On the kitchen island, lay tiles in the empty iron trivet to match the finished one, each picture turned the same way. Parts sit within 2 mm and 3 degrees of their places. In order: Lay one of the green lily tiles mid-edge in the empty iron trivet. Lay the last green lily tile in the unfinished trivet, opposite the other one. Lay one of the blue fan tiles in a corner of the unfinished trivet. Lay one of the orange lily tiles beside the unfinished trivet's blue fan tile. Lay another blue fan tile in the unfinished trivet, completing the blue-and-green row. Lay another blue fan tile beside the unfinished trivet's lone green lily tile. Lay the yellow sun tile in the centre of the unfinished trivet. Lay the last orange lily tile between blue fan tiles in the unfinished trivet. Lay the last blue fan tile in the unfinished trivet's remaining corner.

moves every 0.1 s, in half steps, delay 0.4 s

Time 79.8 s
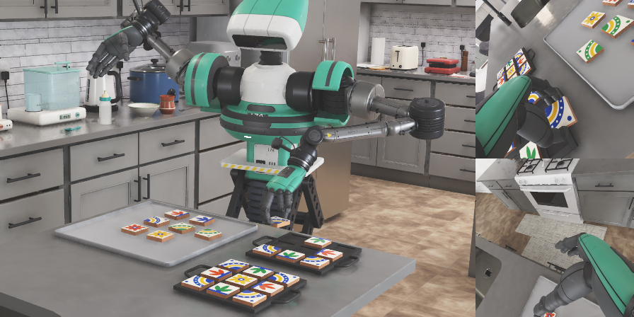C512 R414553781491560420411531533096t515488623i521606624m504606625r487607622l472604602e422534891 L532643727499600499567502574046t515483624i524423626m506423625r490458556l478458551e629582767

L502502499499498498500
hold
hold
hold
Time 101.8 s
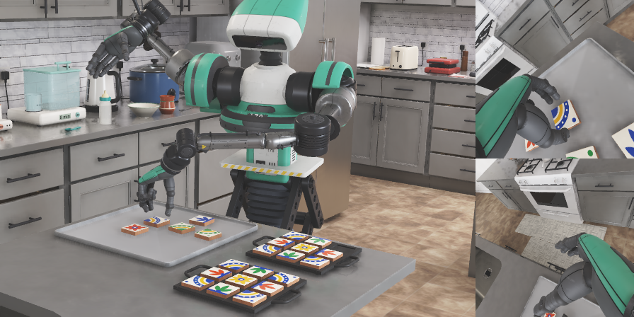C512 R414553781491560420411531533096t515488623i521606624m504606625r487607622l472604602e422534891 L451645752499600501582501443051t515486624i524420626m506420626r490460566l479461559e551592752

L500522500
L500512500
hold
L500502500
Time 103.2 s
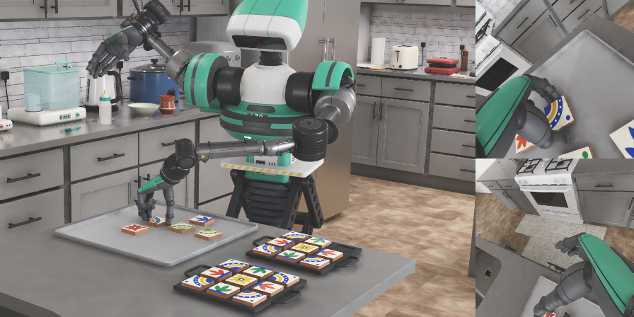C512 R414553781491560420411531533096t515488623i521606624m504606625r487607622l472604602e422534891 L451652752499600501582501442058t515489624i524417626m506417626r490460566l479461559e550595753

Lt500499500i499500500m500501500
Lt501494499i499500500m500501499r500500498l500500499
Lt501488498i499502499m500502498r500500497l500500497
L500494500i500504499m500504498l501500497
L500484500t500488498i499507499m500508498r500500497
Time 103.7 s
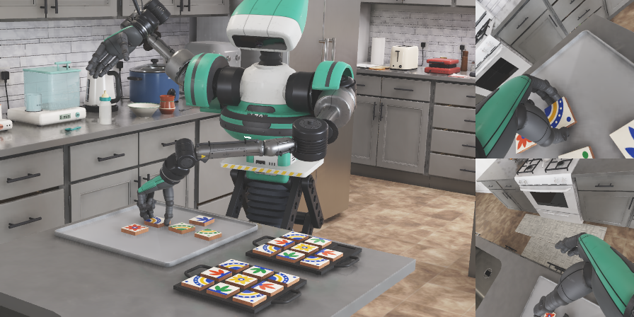C512 R414553781491560420411531533096t515488623i521606624m504606625r487607622l472604602e422534891 L451652752499600501582501442046t515485625i525424626m507424626r490460566l479461559e550595753

L505474497i499508499r500500497l501499498
L517468494l500500498
L539464485r500500497l500500498
L565466474i500506499m499506499l500500498e564482476
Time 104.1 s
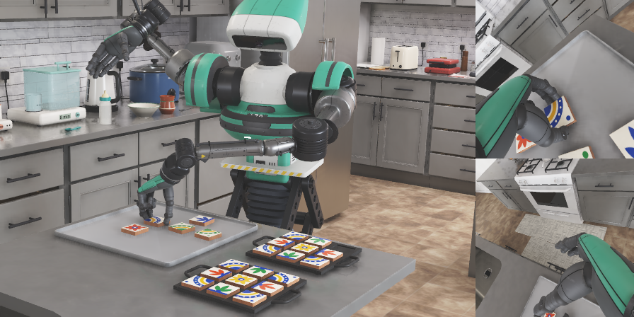C512 R414553781491560420411531533096t515488623i521606624m504606625r487607622l472604602e422534891 L451651752499600501582501442046t515483624i524422625m507422625r490460563l479461557e550595753

L593474462r500500497l500499498e588484475
L614480456e606490480
L625488450e615496489
L629496450t501487498r499499498l500499498e614498499
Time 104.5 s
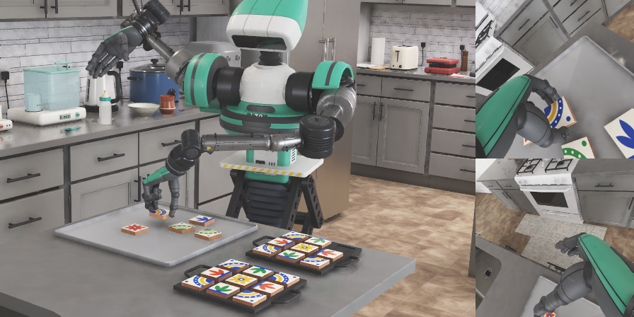C512 R414553781491560420411531533096t515488623i521606624m504606625r487607622l472604602e422534891 L456645750499600501582501442045t515484624i524423625m507423625r490460560l479460554e554593751

L629498448e610498509
L629500448502500499500e602496516
L629500448r500498499e596492521
L631502449e589492525
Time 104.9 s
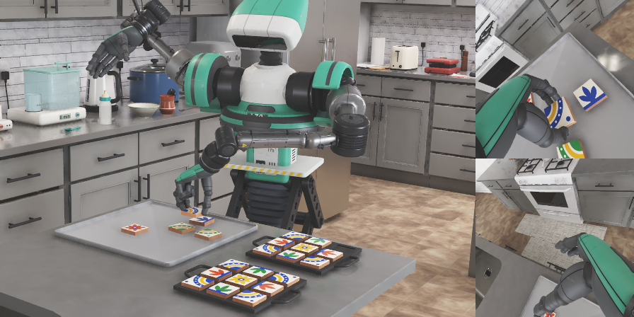C512 R414553781491560420411531533096t515488623i521606624m504606625r487607622l472604602e422534891 L480641741499600500582501442046t515484624i524423625m506423625r491460558l479459552e575591747

L629500448e582490528
L629500448502498499500e573488530
L629500448
L629500448
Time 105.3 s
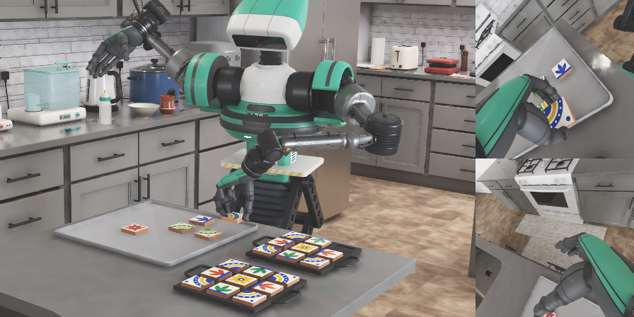C512 R414553781491559420411531533096t515488623i521606624m504606625r487607622l472604602e422533891 L506641730498600500582502443045t515484624i524423625m506423625r490458556l478458551e597590749

L629502448
L629504448
L619510451
L604512457e517490512
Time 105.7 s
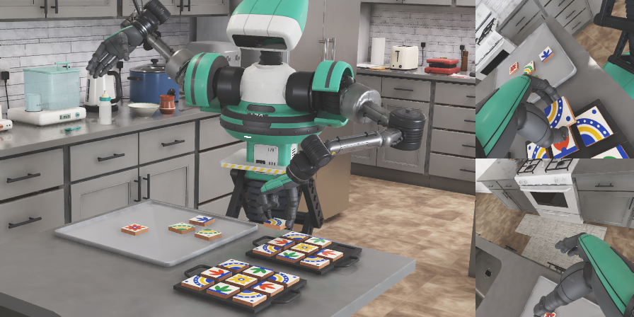C512 R414553781491559420411531533096t515488623i521606624m504606625r487607622l472604602e422533891 L533641720498600501582502443045t515484624i524423625m506423625r490457556l478458551e613588756

L579518467
L554520477
L528518488
L512508496
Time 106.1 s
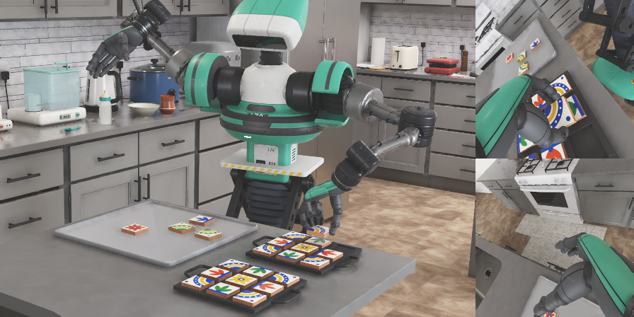C512 R414553781491560420411531533096t515488623i521606624m504606625r487607622l472604602e422533891 L559643710498600501582502443045t515484624i524423625m506423625r490457556l478458551e621587761

L502502499
L500500500
hold
L500502500
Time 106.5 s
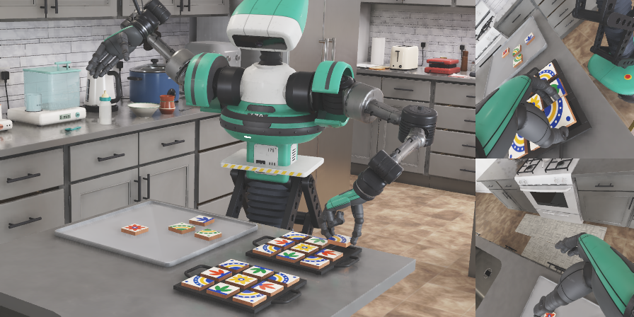C512 R414553781491560420411531533096t515488623i521606624m504606625r487607622l472604602e422534891 L569646705499600501582502443045t515484624i524423625m506423625r490457556l478458551e622586762

L500506500498500501500
L500510500
L500510500
L498510501
L498510501
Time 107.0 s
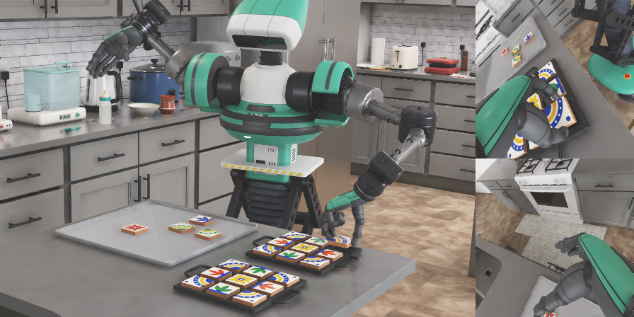C512 R414553781491560420411531533096t515488623i521606624m504606625r487607622l472604602e422534891 L569647705499600501582501443045t515484624i524423625m506423625r490457556l478458551e622586762

L500510500
L500508500
hold
hold
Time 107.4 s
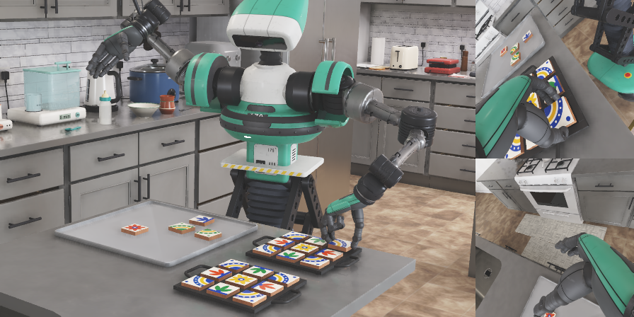C512 R414553781491560420411531533096t515488623i521606624m504606625r487607622l472604602e422534891 L569649705498600500582501443045t515484624i524423625m506423625r490457556l478458551e622587762

hold
L500502500t500492499i500504500m500504499
Lt500499500i500501500m500501500
Lt500501500i500499500m500499500
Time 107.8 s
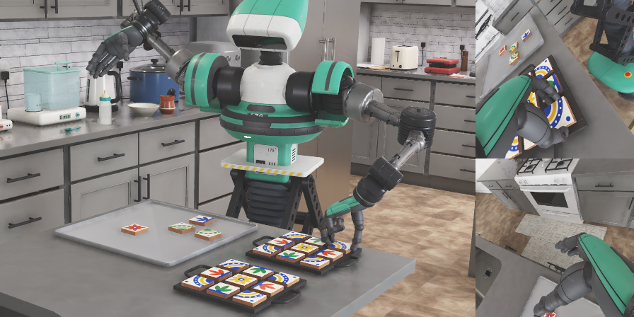C512 R414553781491560420411531533096t515488623i521606624m504606625r487607622l472604602e422534891 L569650705499600500582501443045t515484624i524423625m506423625r490457556l478458551e622588762

Lt500502500i500499500m500498500
Lt500502500i500498500m500498500
L502498499
L502488499
L500478500500502500500m500499500
